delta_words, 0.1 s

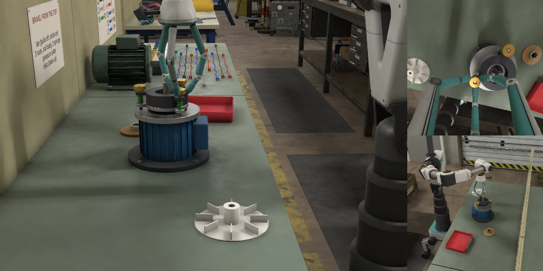R -57 281 1142, 0 100 0, 24 0 97, 22, tips 0 -18 199, 15 8 199, -15 9 199. Base. Camera 466, 0 32 95, 100 1 0

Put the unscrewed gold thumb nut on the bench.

R up 1 away 1 ccw 41 close 15t500514496i483491493m518489493 B500500500
